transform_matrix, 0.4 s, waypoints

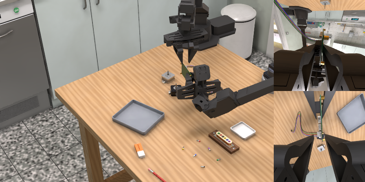R 352 -88 1014, 3 1 -100, 99 -16 3, 24. L 363 -39 984, -23 -97 0, 97 -23 -1, 10. Camera 1062 1082 1907, -32 -73 -60, -90 44 -5
right matrix: 0.158 0.987 0.032 0.352 0.987 -0.158 0.010 -0.088 0.015 0.030 -0.999 1.014; gripper: 0.024
left matrix: -0.009 0.974 -0.226 0.363 -0.003 -0.227 -0.974 -0.039 -1.000 -0.009 0.005 0.984; gripper: 0.010

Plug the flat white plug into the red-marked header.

right matrix: 0.184 0.983 0.026 0.351 0.983 -0.184 0.012 -0.088 0.016 0.023 -1.000 1.002
left matrix: -0.010 0.974 -0.228 0.363 -0.003 -0.228 -0.974 -0.039 -1.000 -0.009 0.005 0.984; gripper: 0.000
